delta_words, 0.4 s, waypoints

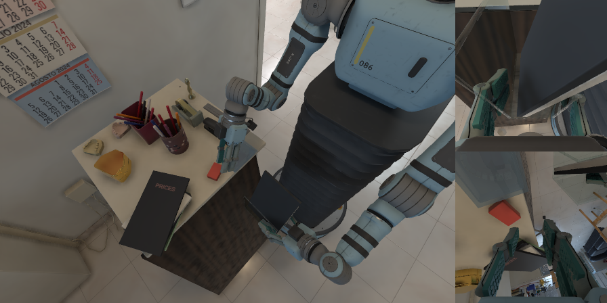R -63 608 322, -26 86 -45, 53 -26 -81, 38. L 88 754 173, -53 56 63, 76 -1 65, 70. Camera 1661, -7 86 51, 100 8 0

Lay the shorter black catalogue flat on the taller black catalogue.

R right 44 up 14 away 1 tipnear 9 cw 20 tipright 30 L up 1 tipaway 0 close 9
